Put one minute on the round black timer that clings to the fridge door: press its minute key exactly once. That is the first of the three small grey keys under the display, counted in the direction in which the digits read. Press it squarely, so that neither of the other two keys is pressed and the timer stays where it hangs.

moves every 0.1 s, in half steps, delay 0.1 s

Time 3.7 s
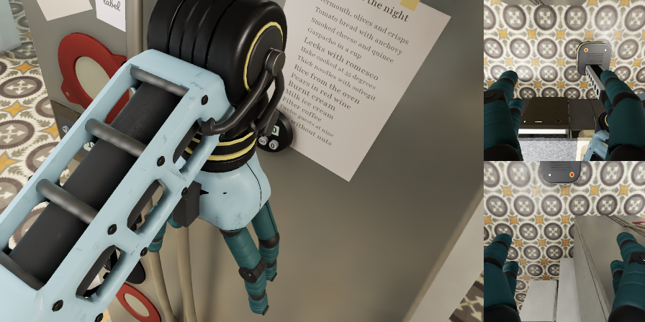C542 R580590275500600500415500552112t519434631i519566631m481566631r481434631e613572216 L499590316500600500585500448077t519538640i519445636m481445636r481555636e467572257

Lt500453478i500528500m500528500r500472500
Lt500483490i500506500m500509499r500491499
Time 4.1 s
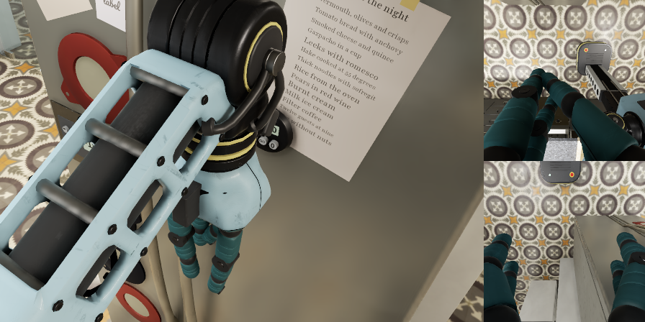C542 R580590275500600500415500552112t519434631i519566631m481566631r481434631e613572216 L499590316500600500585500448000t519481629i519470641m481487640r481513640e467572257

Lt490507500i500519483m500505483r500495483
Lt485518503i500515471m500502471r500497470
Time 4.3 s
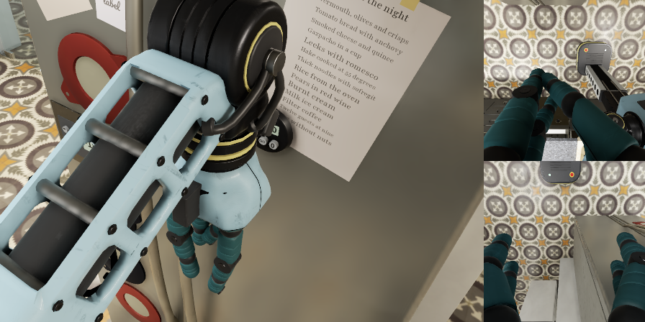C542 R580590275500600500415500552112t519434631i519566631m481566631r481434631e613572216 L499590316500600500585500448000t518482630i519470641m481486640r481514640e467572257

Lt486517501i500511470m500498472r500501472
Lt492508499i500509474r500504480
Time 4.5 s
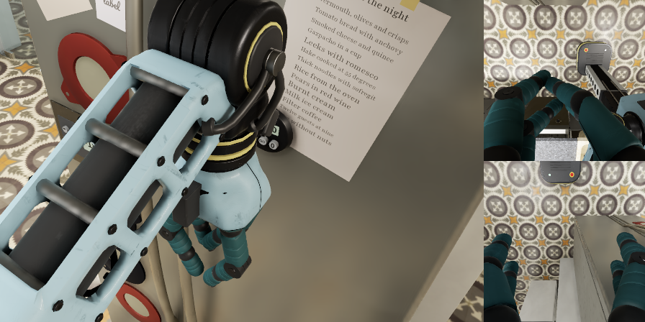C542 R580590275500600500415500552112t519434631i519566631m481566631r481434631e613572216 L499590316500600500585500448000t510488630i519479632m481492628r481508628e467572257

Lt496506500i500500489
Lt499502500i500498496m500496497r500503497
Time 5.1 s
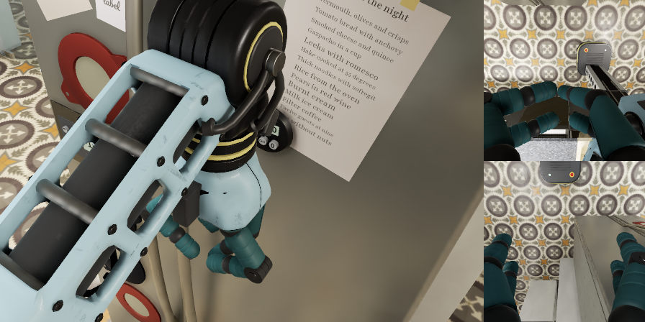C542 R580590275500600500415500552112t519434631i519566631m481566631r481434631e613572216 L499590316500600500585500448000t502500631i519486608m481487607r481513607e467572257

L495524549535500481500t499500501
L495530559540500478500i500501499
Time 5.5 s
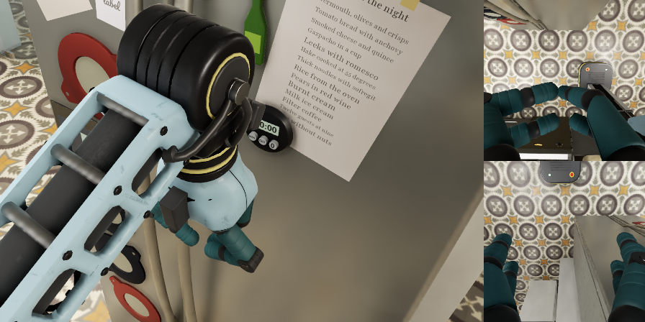C542 R580590275500600500415500552112t519434631i519566631m481566631r481434631e613572217 L498594324509598518586501448000t501500632i519487606m481488606r481513606e458578258

L498530564544500476500
L498530564546500477500
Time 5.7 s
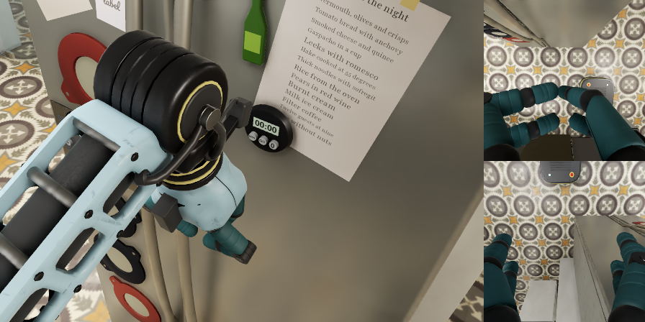C542 R580590275500600500415500552112t519434631i519566631m481566631r481434631e613572216 L498597331516594529586501448000t501500633i519487606m481488606r481513606e453583258

L500530566544500476500
L501528564544500476500
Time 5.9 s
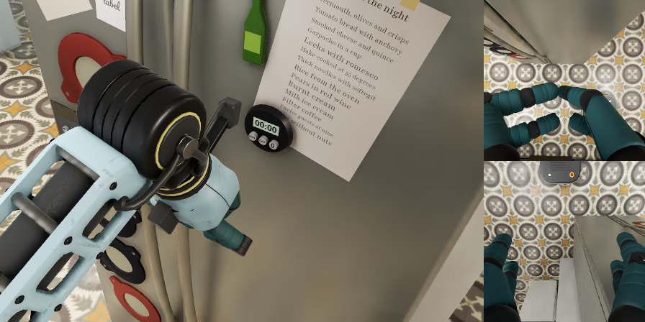C542 R580590274500600500415500552112t519434631i519566631m481566631r481434631e613572216 L498599337523588541586502449000t501500633i519487606m481488606r481513606e449589259

L503528565544500476500e459574501
L504528566546500477500e466568499
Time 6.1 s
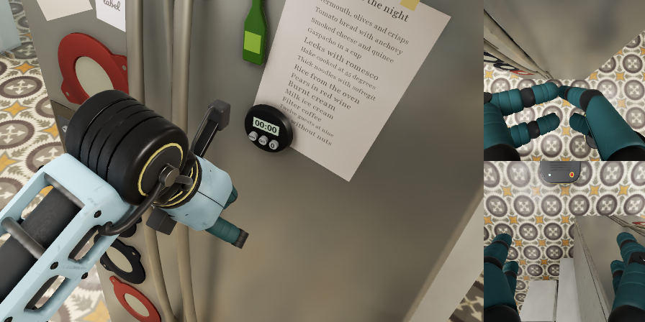C542 R580590275500600500415500552112t519434631i519566631m481566631r481434631e613572216 L498602343529581551586502449000t501500633i519487606m481488606r481513606e445595259

L505528565546500477500e472560494
L508528565546500477500
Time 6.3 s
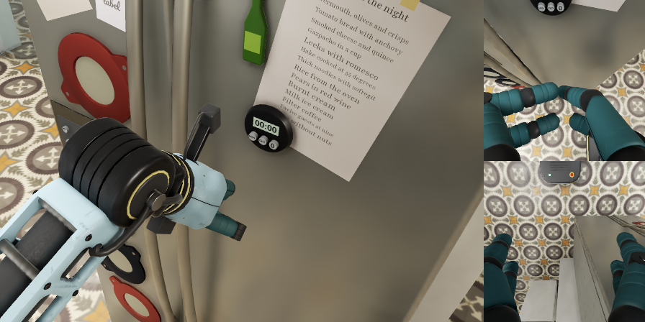C542 R580590275500600500415500552112t519434631i519566631m481566631r481434631e613572216 L498604349534571561586503449000t501500633i519487606m481488606r481513606e442601259

L507526566544500476500
L509526567544500476500
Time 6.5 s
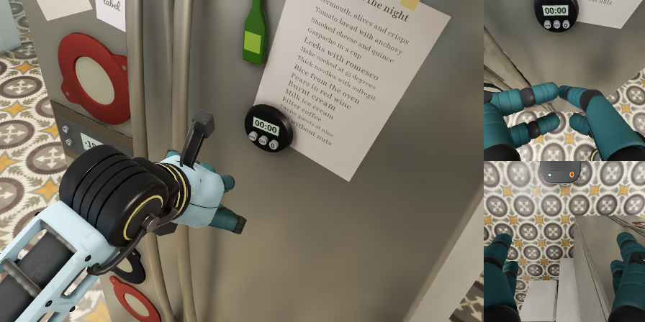C542 R580590275500600500415500552112t519434631i519566631m481566631r481434631e613572216 L499606355538560570586503450000t501500633i519487606m481488606r481513606e439606259

L507526569544500476500
L510526566543500477500
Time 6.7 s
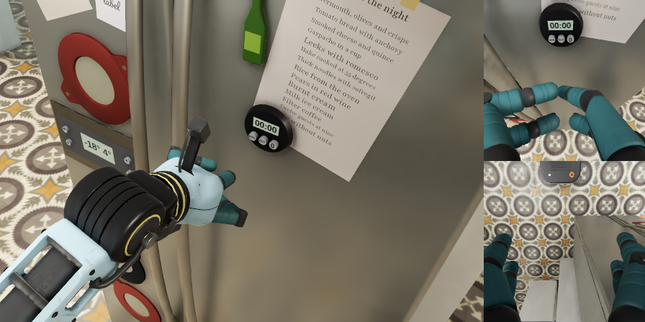C542 R580590274500600500415500552112t519434631i519566631m481566631r481434631e613572216 L499608361542548576586504450000t501500633i519487606m481488606r481513606e438609259

L509524563540498478500
L508518552536498480500
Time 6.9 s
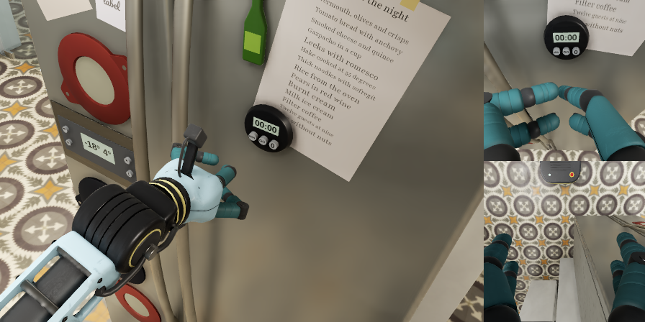C542 R580590275500600500415500552112t519434631i519566631m481566631r481434631e613572216 L500610368545536582587504450000t501500633i519487606m481488606r481513606e438611259

L507514541529498485500
L506510525520500490500
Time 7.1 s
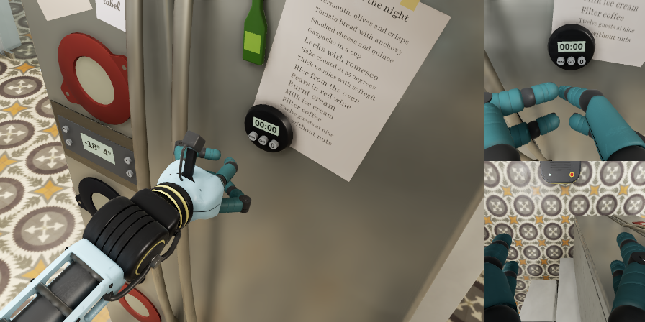C542 R580590275500600500415500552112t519434631i519566631m481566631r481434631e613572216 L501612374547521586587504451000t501500633i519487605m481488606r481513606e438612261

hold
hold
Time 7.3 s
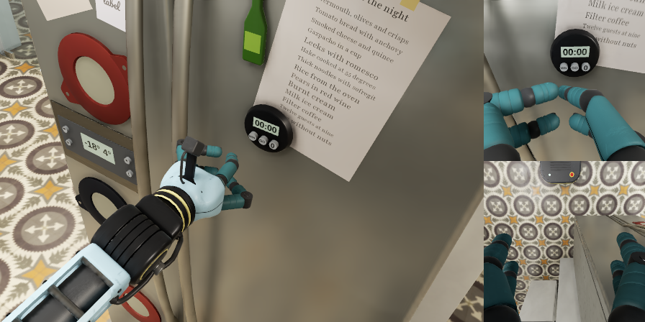C542 R580590275500600500415500552112t519434631i519566631m481566631r481434631e613572216 L502613376548516586587504451000t501500633i519487605m481488606r481513606e438613262

L500498497
hold
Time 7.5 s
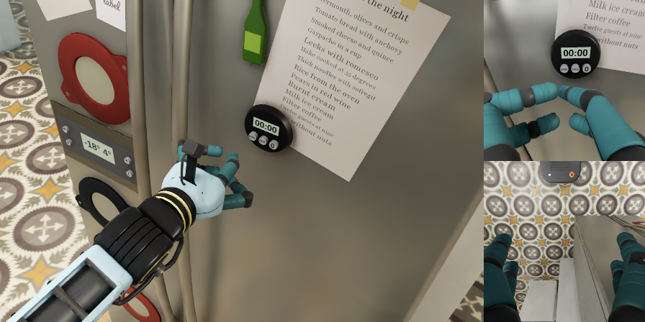C542 R580590275500600500415500552112t519434631i519566631m481566631r481434631e613572216 L502613377548515587587504451000t501500633i519487606m481488606r481513606e438613262

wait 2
L501498496501500498500
L502498494
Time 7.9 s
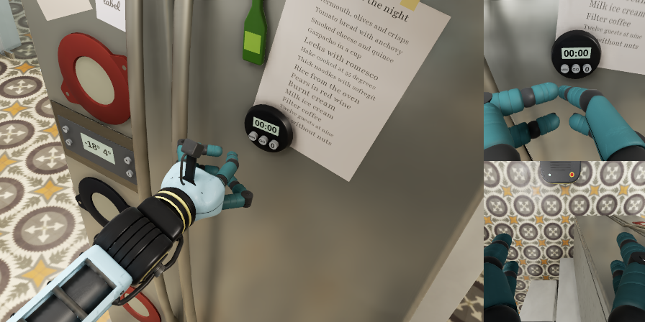C542 R580590275500600500415500552112t519434631i519566631m481566631r481434631e613572216 L502613377548514587587504451000t501500633i519487605m481488606r481513606e438613263

L503496492
hold
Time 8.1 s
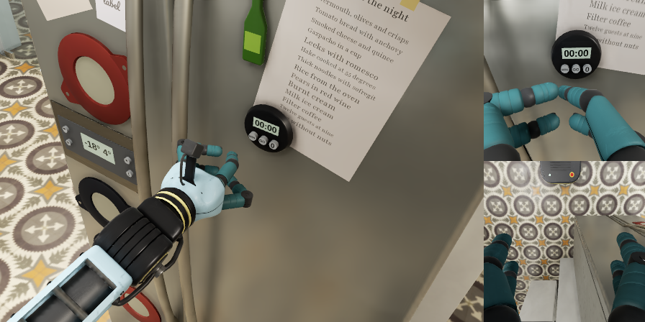C542 R580590275500600500415500552112t519434631i519566631m481566631r481434631e613572216 L502613377548514587587504451000t501500633i519487606m481488606r481513606e438613262

hold
L501498496
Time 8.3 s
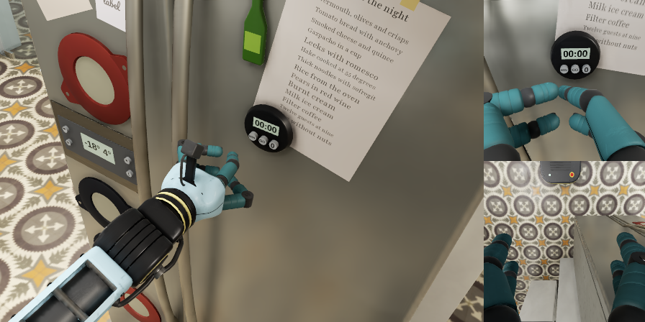C542 R580590275500600500415500552112t519434631i519566631m481566631r481434631e613572216 L502613377548514587587504451000t501500633i519487605m481488606r481513606e438613262

hold
hold
L511504516
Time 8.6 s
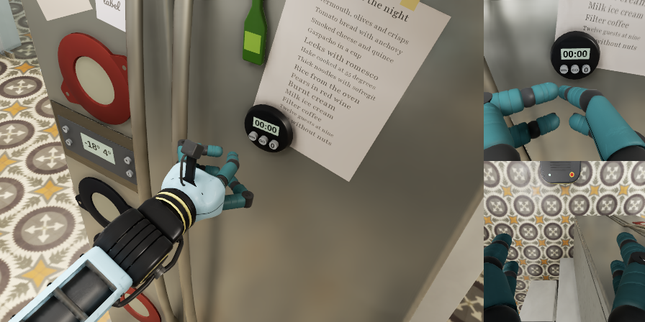C542 R580590275500600500415500552112t519434631i519566631m481566631r481434631e613572216 L502613377548514587587504451000t501500633i519487605m481488606r481513606e438613262

L520510536
L528512552
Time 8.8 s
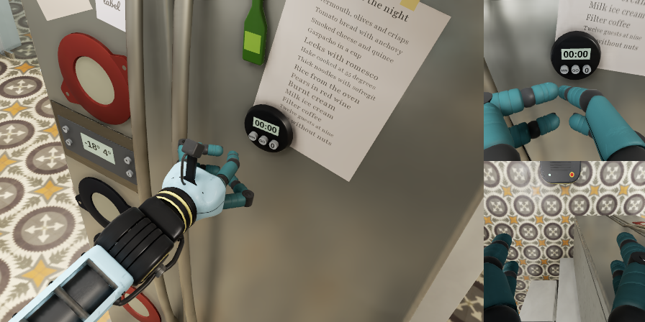C542 R580590274500600500415500552112t519434631i519566631m481566631r481434631e613572216 L503613378548514587587504451000t501500633i519487605m481488606r481513606e438613263

L530510556
L526504548
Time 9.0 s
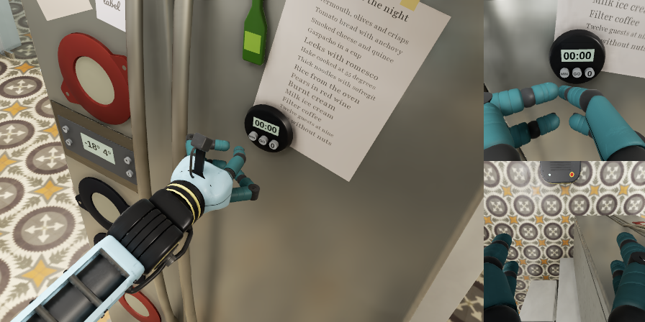C542 R580590274500600500415500552112t519434631i519566631m481566631r481434631e613572216 L505615383548514587587504451000t501500633i519487605m481488606r481513606e440616268

L521500534
L517498521
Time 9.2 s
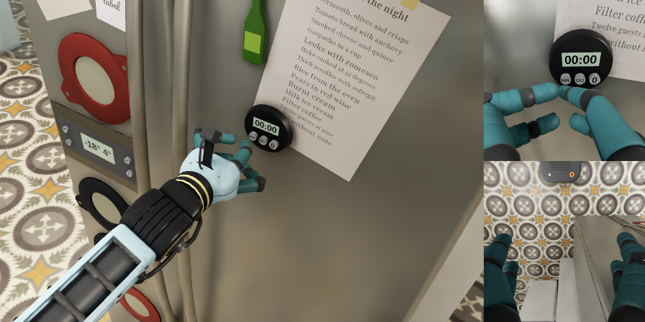C542 R580590275500600500415500552112t519434631i519566631m481566631r481434631e613572216 L507616388548514587587504451000t501500633i519487605m481488606r481513606e442620274

L511496511
L508496506
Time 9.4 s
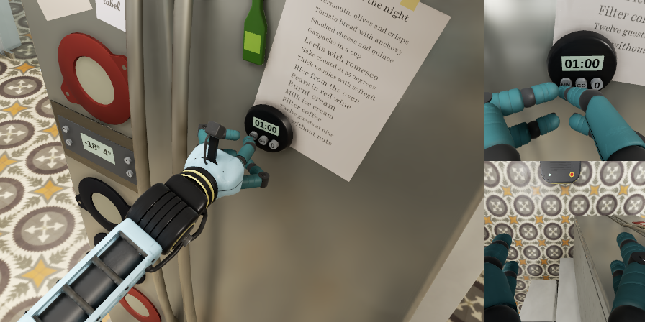C542 R580590275500600500415500552112t519434631i519566631m481566631r481434631e614572216 L508615390548514587587504451000t501499632i519487605m481488606r481513606e443622277

hold
hold
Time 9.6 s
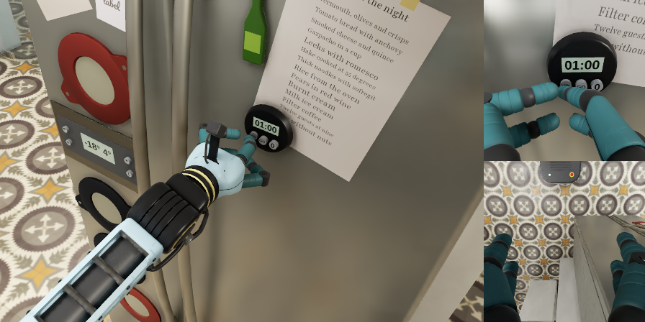C542 R579589274500600500415500552112t519434631i519566631m481566631r481434631e614572216 L509615390548514587587504451000t501499632i519487605m481488606r481513606e444623278

hold
L501500496
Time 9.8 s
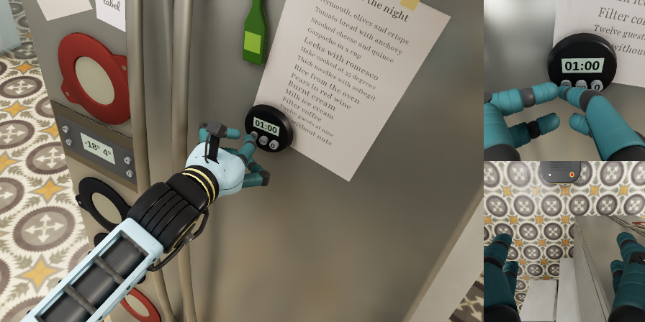C542 R579589274500600500415500552112t519434631i519566631m481566631r481434631e613572216 L509615390548514587587504451000t501498632i519487605m481488606r481513606e444624278

L494500485t501503500
L484498468
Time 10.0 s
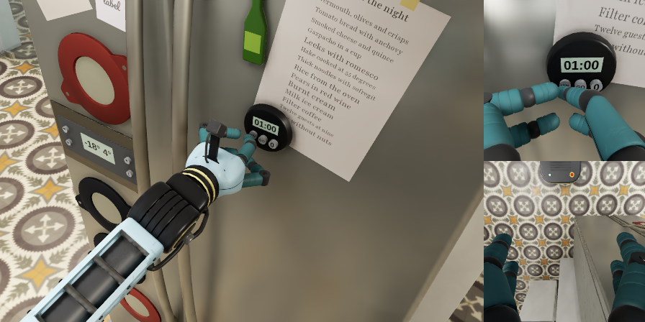C542 R580590274500600500415500552112t519434631i519566631m481566631r481434631e613572217 L509615390548514587587504451000t501498632i519487605m481488606r481513606e444623278

L473498446
L457498421t500501501
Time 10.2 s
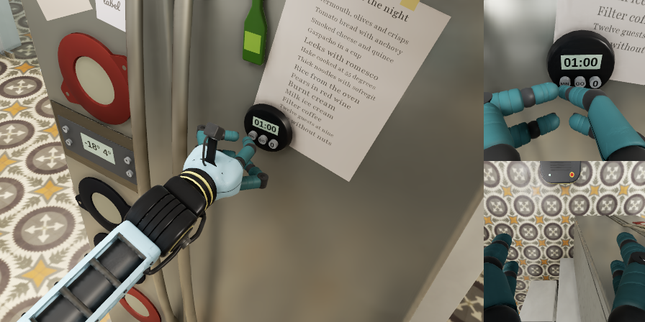C542 R580590275500600500415500552112t519434631i519566631m481566631r481434631e613572216 L507615388548514587587504451000t502500632i519487605m481488606r481513606e443621276

L446496403t499499501
L447496406e479438393
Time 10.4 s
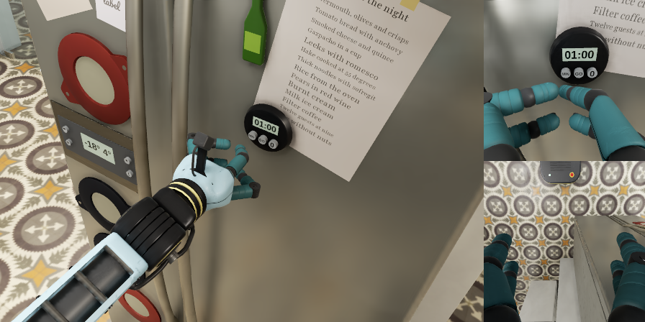C542 R580590275500600500415500552112t519434631i519566631m481566631r481434631e614572216 L503615382548513587587504452000t502501632i519487605m481488606r481513606e440617269

L458498420t500499500e489456413
L478500450e495478448
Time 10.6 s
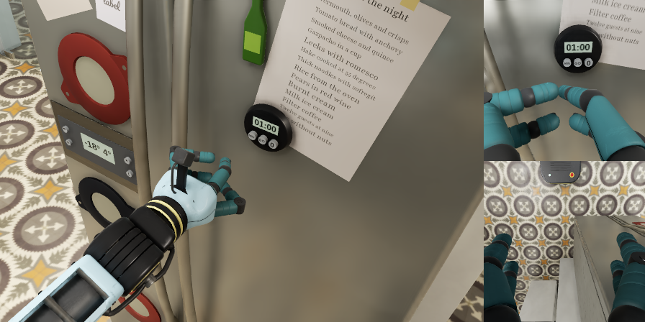C542 R579589274500600500415500552112t519434631i519566631m481566631r481434631e613572216 L498615373548513587587504452000t501500633i519487605m481488606r481513606e438611259

L493502477e498490476
hold
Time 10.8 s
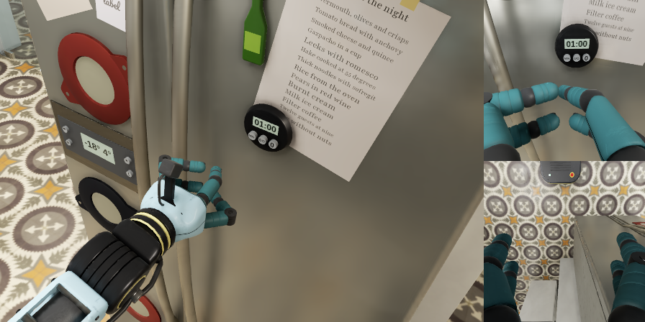C542 R580589274500600500415500552112t519434631i519566631m481566631r481434631e613572216 L496615369548513587587504452000t501500633i519487605m481488606r481513606e437608253

hold
hold
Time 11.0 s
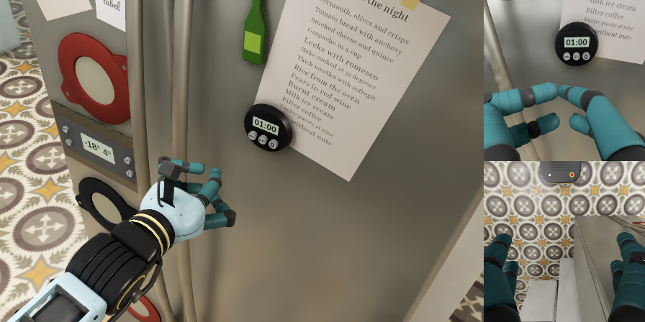C542 R580590275500600500415500552112t519434631i519566631m481566631r481434631e613572217 L496615370548514587587504451000t501500633i519487605m481488606r481513606e437607252

hold
hold
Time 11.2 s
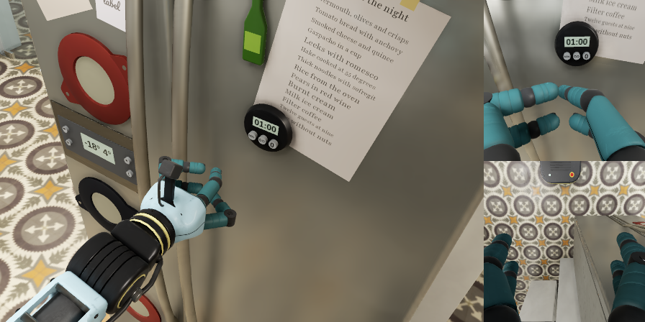C542 R580590275500600500415500552112t519434631i519566631m481566631r481434631e613572216 L496615370548514587587504451000t501500633i519487605m481488606r481513606e437607252

hold
L504498495
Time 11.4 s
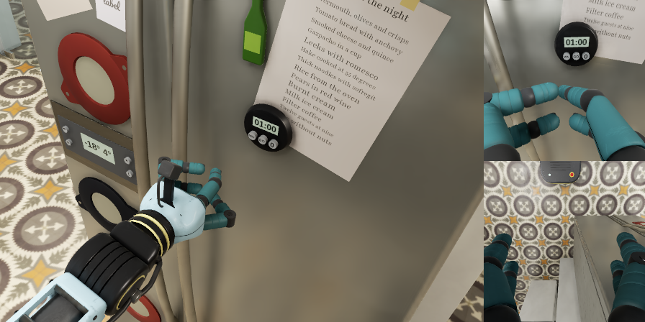C542 R580590274500600500415500552112t519434631i519566631m481566631r481434631e614572216 L496615369548514587587504451000t501500633i519487605m481488606r481513606e437607252

L504498495
hold
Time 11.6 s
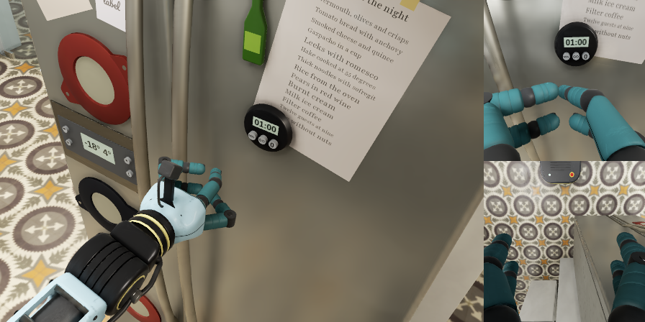C542 R580590274500600500415500552112t519434631i519566631m481566631r481434631e614572216 L496615369548514587587504451000t501500633i519487605m481488606r481513606e437607252

hold
hold
hold
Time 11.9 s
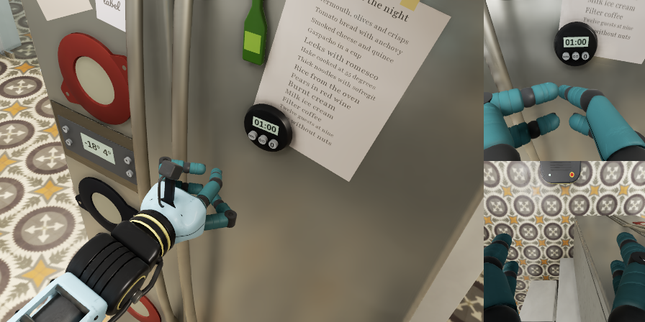C542 R580590275500600500415500552112t519434631i519566631m481566631r481434631e614572216 L496615369548514587587504451000t501500633i519487605m481488606r481513606e437607252

hold
hold
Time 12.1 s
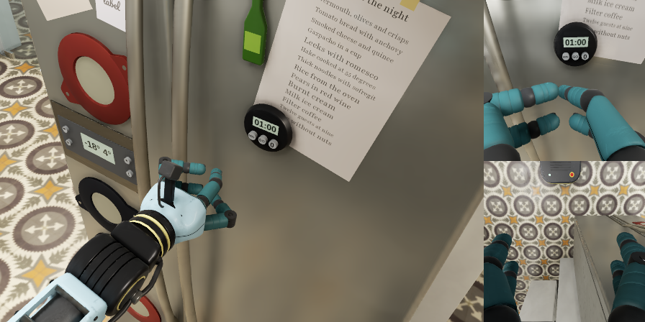C542 R580590274500600500415500552112t519434631i519566631m481566631r481434631e614572216 L496615369548514587587504451000t501500633i519487605m481488606r481513606e437607252

hold
hold
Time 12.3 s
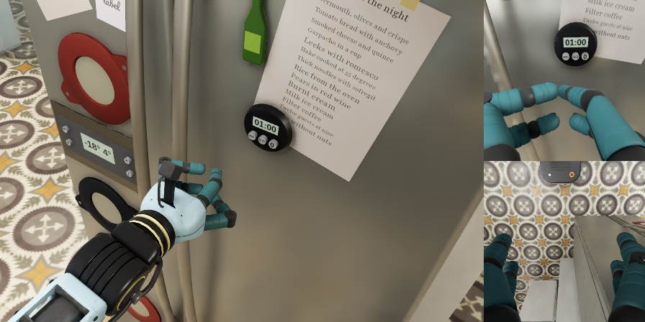C542 R580590275500600500415500552112t519434631i519566631m481566631r481434631e614572216 L496615369548514587587504451000t501500633i519487605m481488606r481513606e437607252

hold
hold
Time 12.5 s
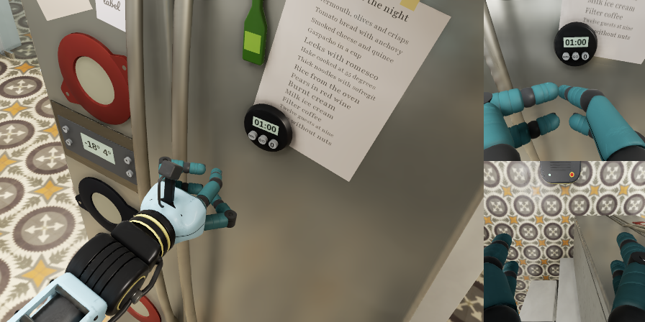C542 R580590275500600500415500552112t519434631i519566631m481566631r481434631e614572216 L496615369548514587587504451000t501500633i519487605m481488606r481513606e437607252

hold
hold
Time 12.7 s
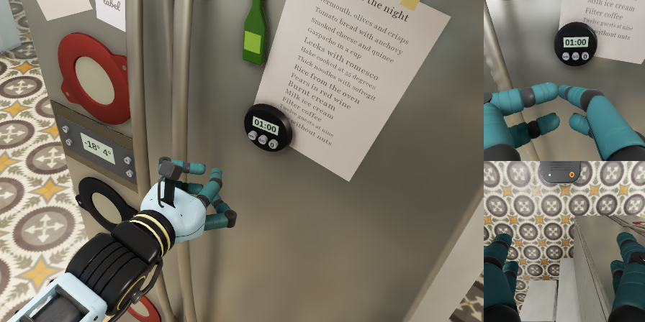C542 R580590275500600500415500552112t519434631i519566631m481566631r481434631e614572216 L496615369548514587587504451000t501500633i519487605m481488606r481513606e437607252

done
